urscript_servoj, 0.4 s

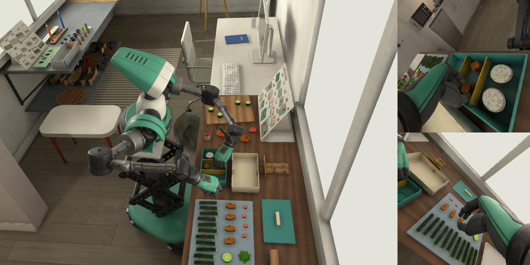R joints 58 125 -49 120 118 -48 -11, 371 -457 1056, 0 0 -100, 98 17 -1, 13, tips 15 33 125, 24 61 125, 6 61 125, -10 40 66, -21 39 59. L joints 80 4 -81 73 106 -74 -67, 396 -160 889, -1 -4 -100, 65 76 -3, 16, tips 15 -25 124, 15 -68 125, 7 -44 69, -10 -41 61, -22 -40 55. Torso joints 243. Base. Camera 475 -1284 2214, -11 72 -69, 99 9 -7
servoj([1.0044, 2.1820, -0.8602, 2.0980, 2.0593, -0.8445, -0.1858]) # right
rq_move(221) # right
set_thumb([0.015, 0.033, 0.125]) # right
set_index([0.024, 0.061, 0.125]) # right
set_middle([0.006, 0.061, 0.125]) # right
set_ring([-0.010, 0.040, 0.066]) # right
set_little([-0.021, 0.039, 0.059]) # right
servoj([1.3923, 0.0626, -1.4140, 1.2786, 1.8483, -1.2975, -1.1746]) # left
rq_move(212) # left
set_thumb([0.015, -0.025, 0.124]) # left
set_index([0.015, -0.068, 0.125]) # left
set_middle([0.007, -0.044, 0.069]) # left
set_ring([-0.010, -0.041, 0.061]) # left
set_little([-0.022, -0.040, 0.055]) # left
set_torso([0.243])
set_base([0.000, 0.000, 0.0000])

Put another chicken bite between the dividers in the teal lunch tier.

rq_move(220) # right
set_ring([-0.010, 0.040, 0.065]) # right
rq_move(209) # left
set_thumb([0.015, -0.024, 0.124]) # left
set_index([0.014, -0.068, 0.125]) # left
set_middle([0.006, -0.044, 0.069]) # left
set_little([-0.022, -0.041, 0.055]) # left
set_base([0.000, 0.000, -0.0002])
